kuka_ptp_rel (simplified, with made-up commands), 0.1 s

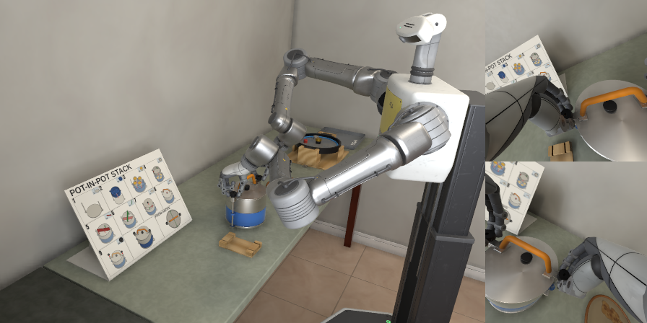R joints 88 52 -105 122 -138 75 -47, 534 -172 149, 7 13 -99, 89 -46 0, 18, tips 16 34 134, 26 69 136, 6 66 135, -11 43 69. L joints 55 33 -73 110 27 -75 83, 614 -13 148, -3 -12 -99, -98 17 1, 17, tips 16 -34 134, 25 -65 135, 7 -69 135, -11 -43 68. Torso joints 790. Base. Camera 439 1290 822, 10 -92 -39, -99 -13 4

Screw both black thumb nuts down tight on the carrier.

R: PTP_REL {A1 -1.38, A2 -2.54, A3 2.40, A4 -3.54, A5 5.05, A6 6.04, A7 7.32}
R: GRIP(2.6)
R: SET_ring({ring_x 0.0, ring_y 0.0, ring_z -1.3})
L: PTP_REL {A1 2.72, A2 1.94, A3 -1.66, A4 -1.42, A5 8.14, A6 8.05, A7 -12.00}
L: GRIP(1.9)
L: SET_thumb({thumb_x 0.1, thumb_y -0.3, thumb_z -1.1})
L: SET_ring({ring_x 0.0, ring_y 0.0, ring_z -1.0})
